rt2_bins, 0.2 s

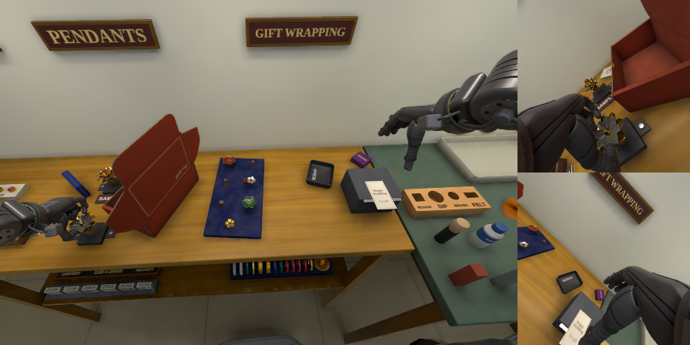R 435 -312 257, 0 0 -100, 100 0 0, 81, tips 13 -10 103, 18 89 104, 3 90 105, -11 90 102, -24 88 86. L 437 406 62, 0 0 -100, -100 0 0, 29, tips 13 -11 91, 13 -68 91, 5 -37 63, -8 -33 55, -18 -33 50. Base. Camera 130 -7 564, 65 -6 -76, -9 -100 0

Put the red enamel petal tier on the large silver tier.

0 128 128 128 128 128 128 0 128 128 128 128 128 128 128 128 128 128 128 128 128 128 128 128 127 148 128 127 130 163 128 128 128 128 128 128 128 128 128 128 128 128 128 128 128 128 128 128
